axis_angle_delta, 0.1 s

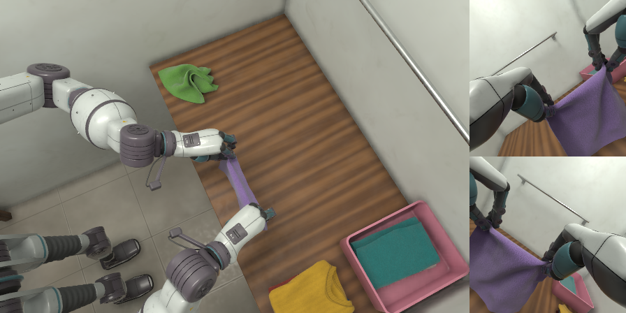R 646 -154 274, 49 11 -87, 85 18 50, 0, tips 21 44 154, 30 64 155, 5 63 155. L 643 37 272, 49 -11 -87, -85 18 -50, 0, tips 24 -46 154, 31 -67 156, 5 -62 154. Base. Camera 529 -256 1148, 14 30 -94, 90 -43 0

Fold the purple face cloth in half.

right position: 0.0 0.0 0.0; thumb: 0.4 3.4 -1.4; index: -0.2 -2.4 -1.1; middle: 0.2 -1.0 -0.5
left position: 0.0 0.0 0.0; rotation: 0.49 -0.44 -0.75 0.1; thumb: 0.1 -3.4 -1.5; index: -0.2 2.7 -1.2; middle: 0.1 0.9 -0.5
